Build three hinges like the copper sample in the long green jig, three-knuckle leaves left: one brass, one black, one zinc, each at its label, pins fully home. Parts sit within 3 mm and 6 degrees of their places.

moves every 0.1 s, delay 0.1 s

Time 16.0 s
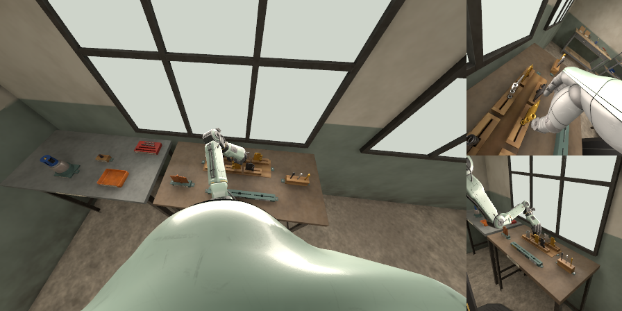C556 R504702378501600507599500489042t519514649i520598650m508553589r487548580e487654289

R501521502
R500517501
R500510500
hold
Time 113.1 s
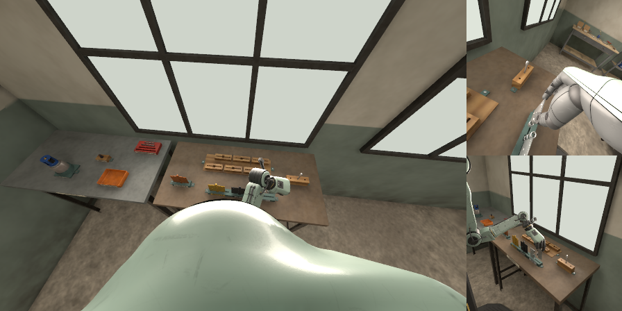C556 R557700332501598520599501489022t519528649i520585650m508554576r487552567e495665241

R496512497
R498507499
R499502500
hold
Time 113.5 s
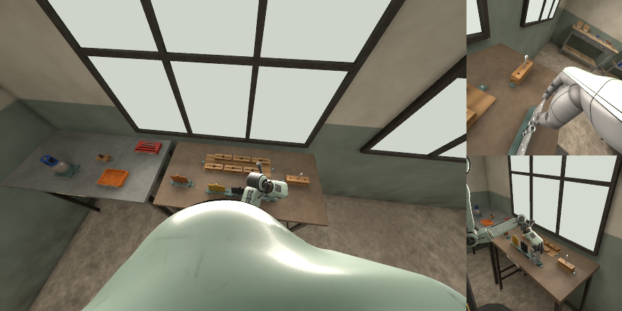C556 R555705330502598520599501488022t519528649i520585650m508554576r487552567e494665238

hold
hold
hold
hold
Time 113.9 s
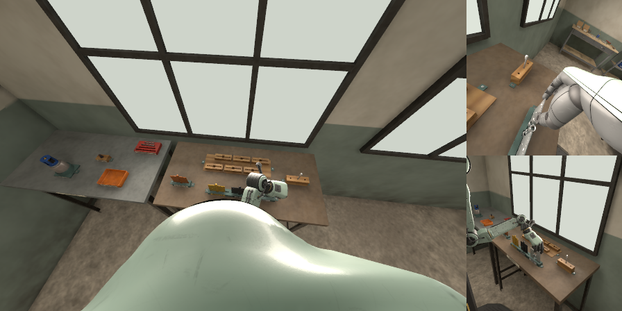C556 R555705330502598520599501488022t519528649i520585650m508554576r487552567e494665238

R500503500
R500505500
R500504500
hold
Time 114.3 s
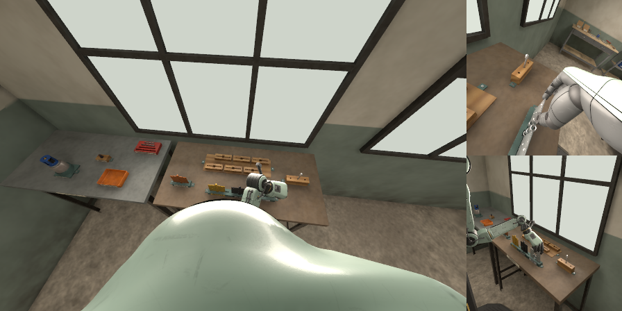C556 R555706330502598520599501488022t519528649i520585650m508554576r487552567e494665238

hold
hold
R500504500
R500508500
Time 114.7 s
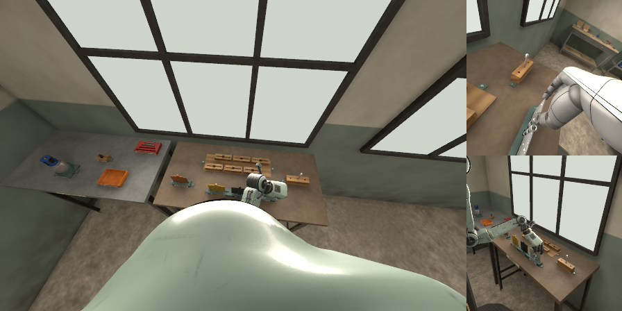C556 R555707330502598520599501488022t519528649i520585650m508554576r487552567e494665238

R500508500
R500507500t501505499i500495499
R500504500t500502500i500498500
R501501500t500499500i500501500
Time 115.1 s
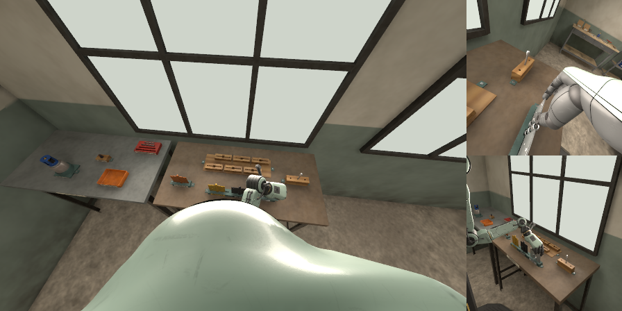C556 R555710330502598520599501488022t519527649i520585650m508554576r487552567e494665238

hold
Rt500499500i500501500
Rt500499500i500501500
Rt500498500i500502500
R500499499t500498500
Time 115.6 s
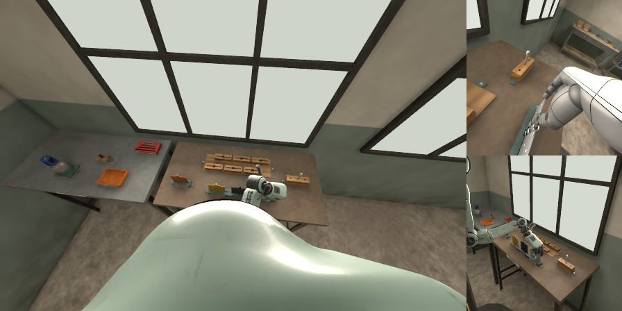C556 R555711330502598520599501488025t519526649i519587650m508554576r487552567e494665238

R500491499t500498500i500501500
R500483500500498500500t500498500
R502484499499489500500t500499500m500500501r500500501
R504490497498480501500m500499506r500498506
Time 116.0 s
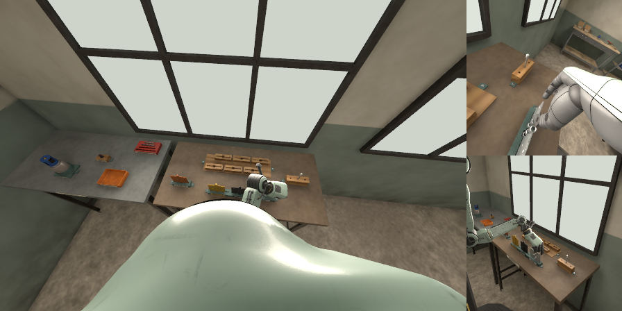C556 R555706330501598520600501492028t519524649i519588650m508554576r487552567e494665238

R505495494499477501500m500500507r500497508
R506498494499476500500m500500507r500497508
R506499494499475499500m500500507r500499506
R506499494499475500500m500500503r500500504
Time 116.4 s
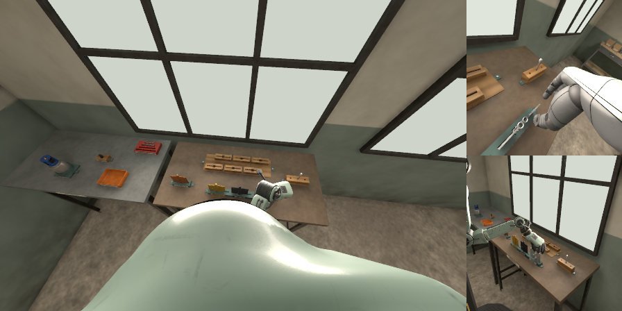C556 R557704328493599516596502528028t519523649i519588650m508553584r487548576e491664234

R506500494498476500500m500500503r500500503
R506500494498476500500m500500502
R505500495499475500500
R505500495499475500500m500500502
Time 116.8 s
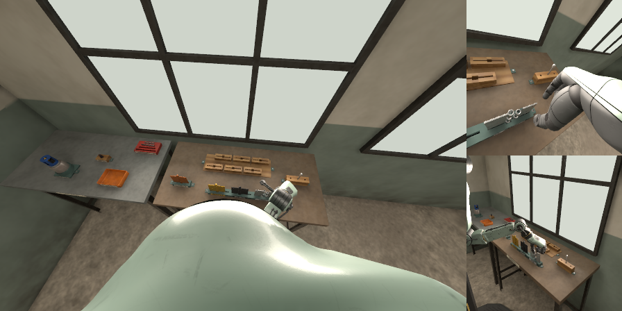C556 R560704325488599510579503561028t519523649i520588650m508553588r487548580e488664234

R506501494498474500500
R505503494498473499500
R503510497499480499500
R500520499499490500500
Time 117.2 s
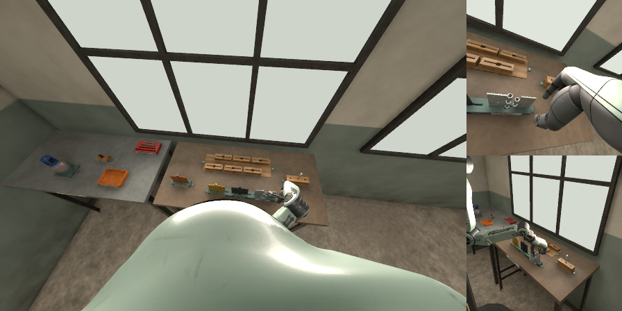C556 R562705322487599503549504587028t519523649i520588650m508553589r487548580e492665240

R498530500
R497538500500499500500
R497537499
R497531500
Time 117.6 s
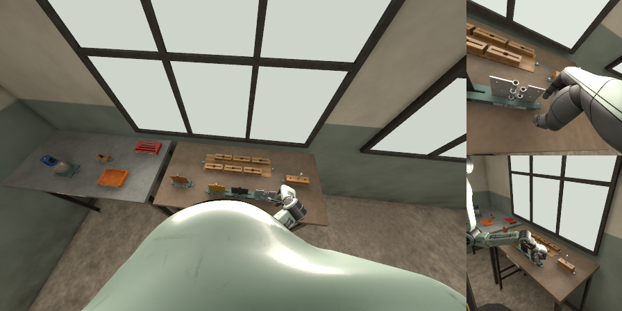C556 R561719322486599501544505590028t519523649i520588650m508553589r487548580e492665240

R492519501
R487507501
R484501501
R484500501
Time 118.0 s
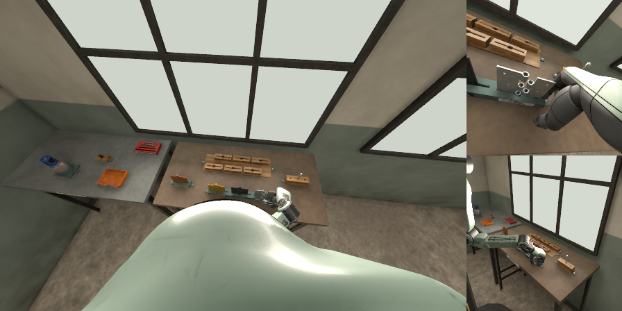C556 R557726322486599501544505590028t519523649i520588650m508553589r487548580e490665238

R490500501
hold
hold
hold
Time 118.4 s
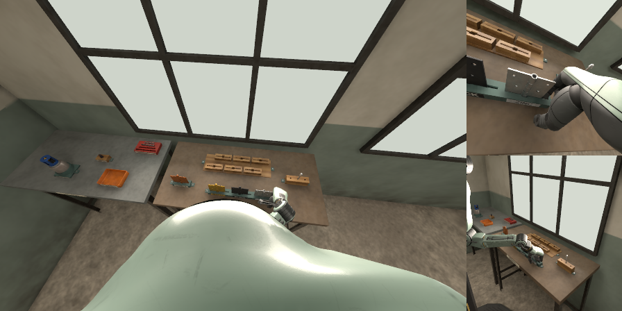C556 R554726323486599501544505590028t519523649i519589650m508553589r487548580e488664236

hold
hold
R506491500
R512480499
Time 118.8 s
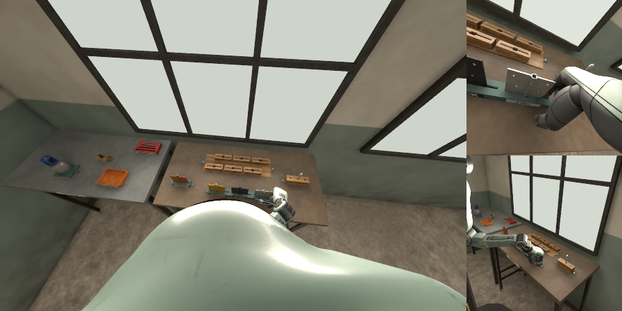C556 R554726323486599501544505590028t519523649i519589650m508553590r487548580e488664236

R514467498
R513458499t501503500i500499500
R515460504t500506500i500495500
R518469509500500499500
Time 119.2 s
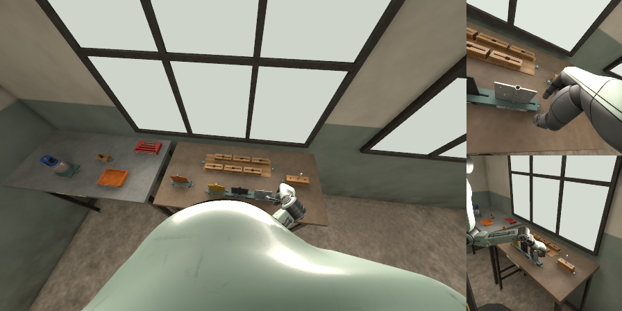C556 R560710322486599502544504590026t519525649i520588650m508553590r487548580e491665239

R527480520501499497500t500505500i500495500
R537488531501498496500t500505500i500495500
R544490539501497495500t500501500i500498500
R547489542502497494500t500504499i500496499m500500499r500500499
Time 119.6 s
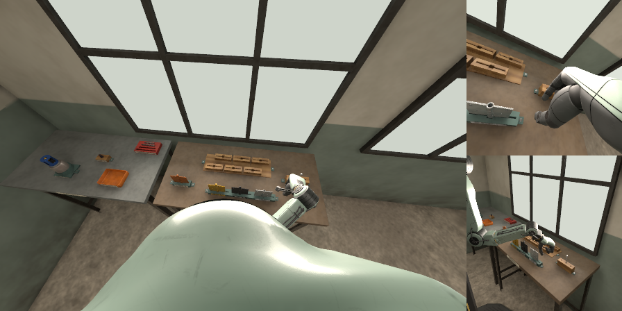C556 R574702333491600503543501590017t519531649i520582650m508553590r487548580e503665248

R547489542503497494500t500501500i500499500m499500500r500501500
R545490540503498493500t500502500i500498500r500501500
R538491533502498494500t501505499i501496499m500500498r500500498
R530494526502498495500t500501500i500499500m500500501r500499500
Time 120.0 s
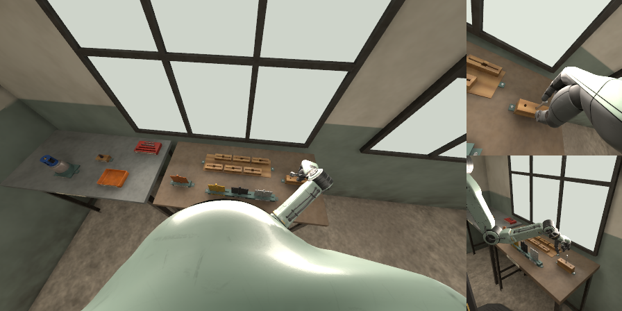C556 R594698351499600505538495592014t519533649i520580650m508553589r487549579e521660263

R518503516t500499500m500500501
R508510507
R502508502501500499500
hold
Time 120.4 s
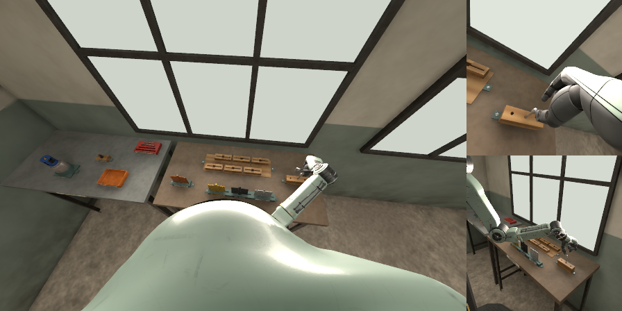C556 R602699357502600506537493593013t520533648i520580650m508552589r487548579e528656269

hold
hold
hold
hold
R499509500
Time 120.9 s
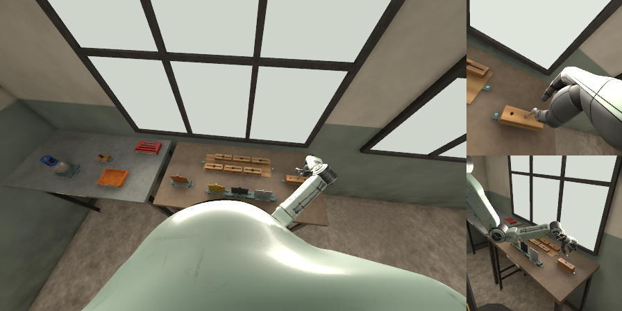C556 R602699357503600507537493593013t520533648i520580650m508552589r487548579e528656269

R499518500
R500520500
R500516500
R500509500
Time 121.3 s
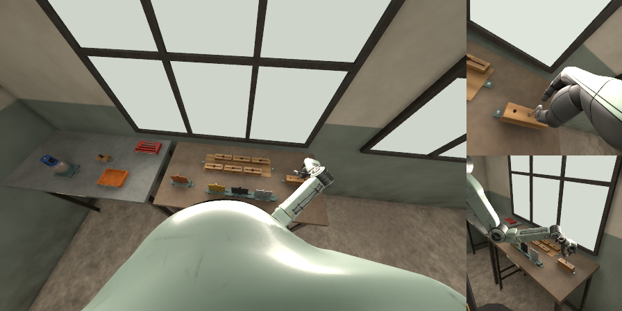C556 R602706358502600507537493593013t520533648i520580650m508552589r487548579e528656269

R500503499
hold
Rt500501500i500499500
Rt500504500i500496500
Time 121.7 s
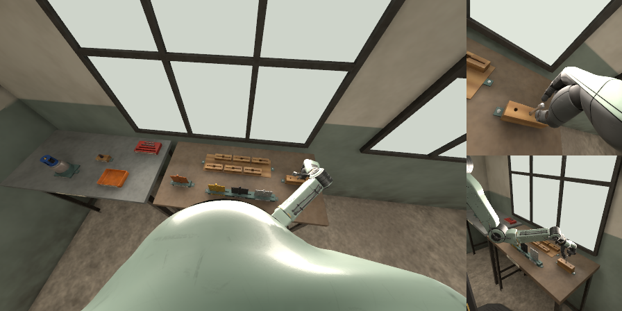C556 R602708357503600507537493593013t520533648i520580650m508552589r487548579e527657269

hold
Rt500504500i501495500
Rt500504500i501495500
hold
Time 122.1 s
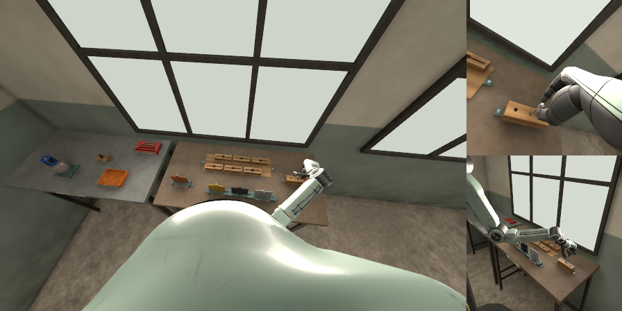C556 R602708357503600507537493593007t520538648i521575650m508552590r487548579e527657269

Rt500504500i500495500
Rt500504500i500496500
Rt500501500i500497500
Rt500502499i501497499m500500499
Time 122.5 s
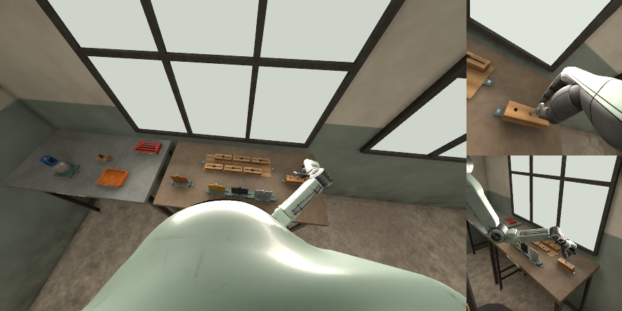C556 R602708357503600507537493593002t520541649i521571651m508553590r487548579e527657269

Rt500506498i501493498m500500496r500500497
Rt501507498r500500496
Rt501508498i501493498m500500496
Rm500500496r500500496
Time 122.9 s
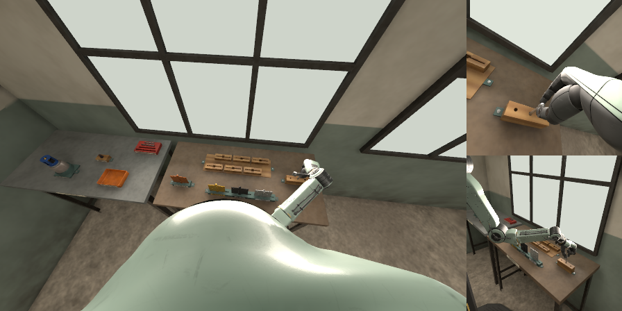C556 R602708357503600507537493593001t520541648i522569650m508553586r487548576e527657269

hold
Rm500500496r500500497
Rm500500496r500501497
R500498500
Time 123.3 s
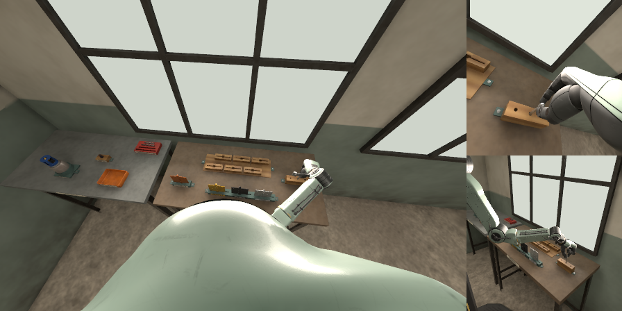C556 R602708357503600507537493593001t520541648i522570650m508553581r487548572e527657269

R500489500m500500497r500501497
R500478500m500500497
R498471500m500501497r500501498
R495470499500499500500
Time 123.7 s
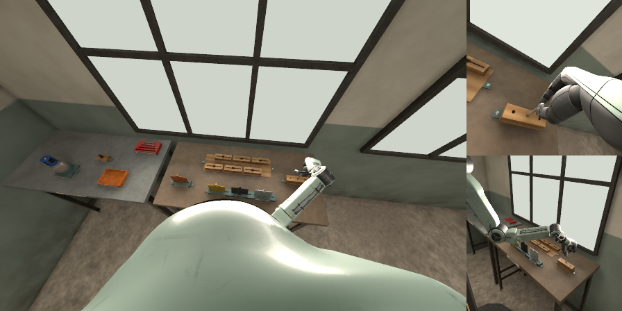C556 R602701357503600507537492593001t520541648i522570650m508553577r487549569e527656269

R484477494500496500500
R471485489500493500500r500502499
R457486484500489500500
R447484480500486500500
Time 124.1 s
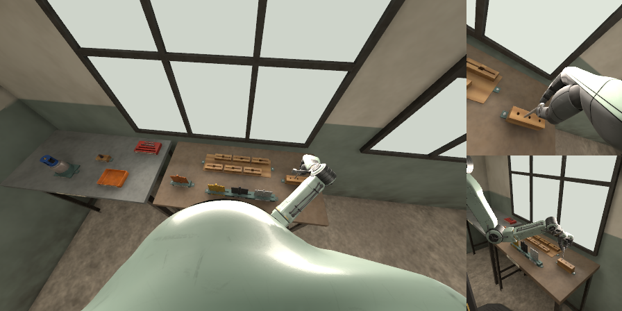C556 R592692354503600508529492595001t520541648i522570650m508554576r487551568e524658266

R442483477500484501500
R440482477499484501500
R440482478499484501500
R441484478499484502500
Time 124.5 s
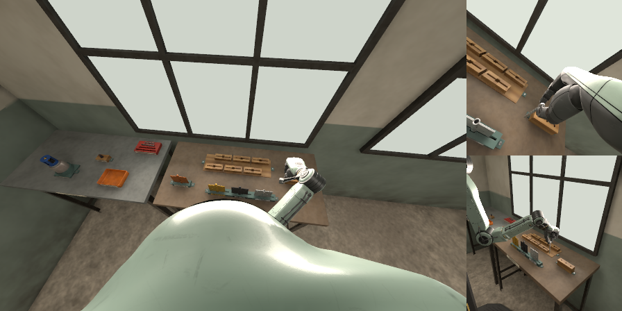C556 R567684344502600508507492599001t520541648i522570650m508554576r487552567e512663257

R448486480500486502500
R458488484500489501500
R472495490499493501500
R485501495499496502500
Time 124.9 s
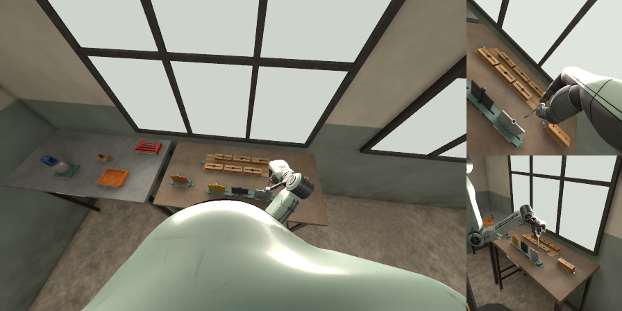C556 R546678336501600508488492599001t520541648i522570650m508554576r487552567e502665249

R494503498
R499501500500499501500
hold
hold
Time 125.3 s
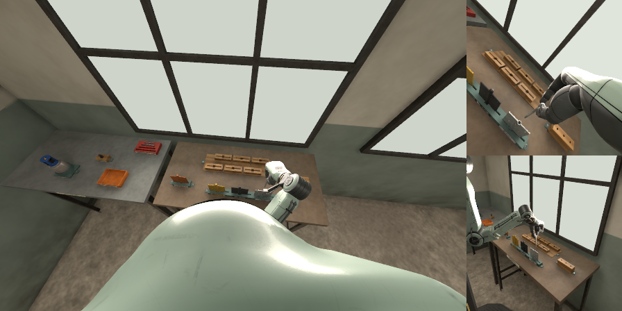C556 R543679335499600508486492599001t520541648i522570650m508554576r487552567e500665247

hold
hold
hold
R499506494
R499511488
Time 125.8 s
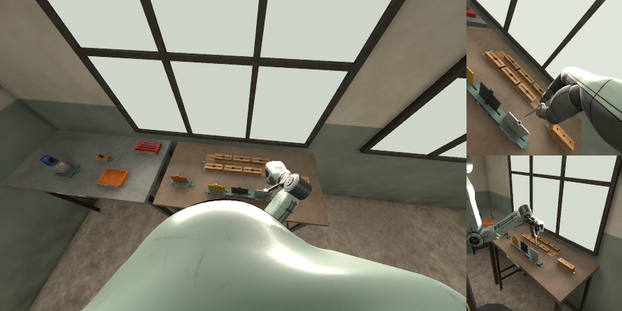C556 R543679335499600508486492599001t520541648i522570650m508554576r487552567e500665247

R499512490
R499510495
R500506499
hold
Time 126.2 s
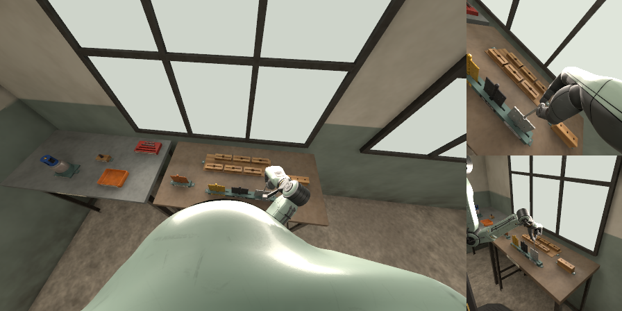C556 R543684332499600508486492599001t520541648i522570650m508554576r487552567e497665244

hold
hold
R499506500
R499515500
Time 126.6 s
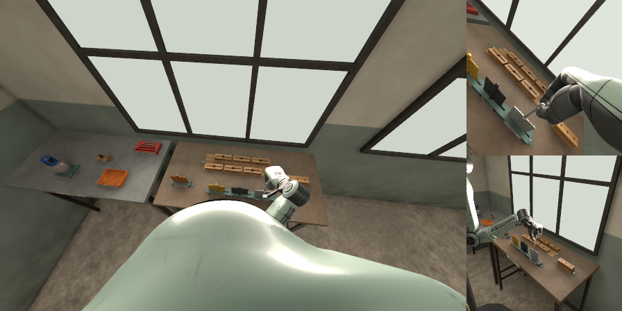C556 R543684332499600508486492599001t520541648i522570650m508554576r487552567e496665243

R500522500
R500527500
R500530500
R500530500
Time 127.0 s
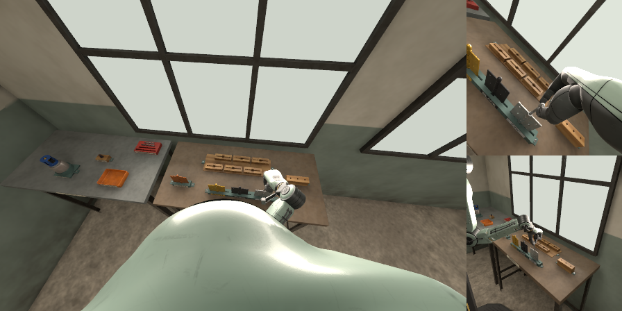C556 R543695332498600508486492599001t520541648i522570650m508554576r487552567e494665241

R500525500
R500519500
R500514500
R500510500
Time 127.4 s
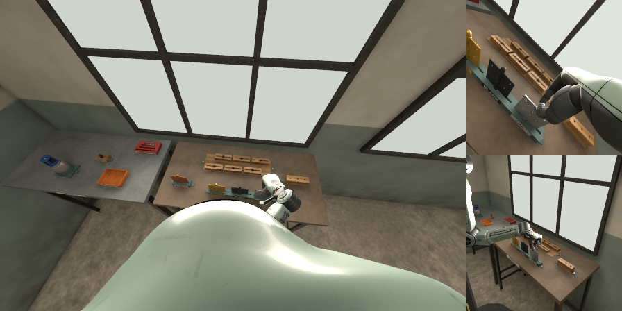C556 R543706332499600508486492599001t520541648i522570650m508554576r487552567e492665239

R500506499
hold
hold
hold
